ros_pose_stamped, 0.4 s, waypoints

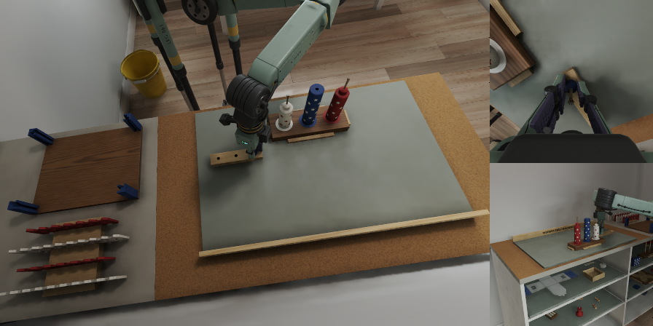R 658 -116 50, 0 0 -100, 56 -83 0, 20. Base. Camera 935 -267 682, -37 15 -92, 54 84 -8
pose: {position: {x: 0.6581, y: -0.1164, z: 0.0501}, orientation: {x: -0.956, y: -0.292, z: 0.000, w: 0.001}}
gripper: {position: 0.0202}
base: {forward: 0.0000, left: 0.0000, turn_left: 0.000}

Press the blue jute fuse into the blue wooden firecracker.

pose: {position: {x: 0.6581, y: -0.1163, z: 0.0571}, orientation: {x: -0.956, y: -0.292, z: 0.000, w: 0.001}}
gripper: {position: 0.0119}
